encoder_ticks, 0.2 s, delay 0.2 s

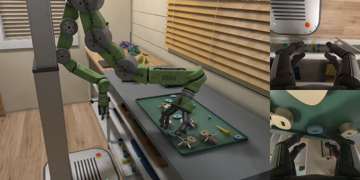R joints 28 13 21 59 89 149 150, 357 -475 791, -54 -24 -81, 41 -91 0, 60, tips 18 -38 147, 18 38 147, -18 38 147, -18 -37 146. L joints -4 -19 -12 86 162 66 76, 208 189 532, 0 0 -100, 0 100 0, 59, tips 18 38 146, 18 -38 147, -18 -38 146, -18 38 147. Torso joints 720. Base. Camera -92 -1198 1320, 33 86 -39, 94 -35 2
2365,2190,2284,2717,3062,3741,3760,60,18,-38,147,18,38,147,-18,38,147,-18,-37,146,2004,1837,1917,3031,3890,2801,2910,59,18,38,146,18,-38,147,-18,-38,146,-18,38,147,720,0,0,2048

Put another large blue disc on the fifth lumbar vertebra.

2365,2214,2233,2717,3109,3688,3818,36,18,-29,147,18,30,147,-18,30,147,-18,-30,147,2003,1838,1917,3031,3890,2802,2911,60,18,38,146,18,-38,147,-18,-38,147,-18,38,147,720,0,0,2048
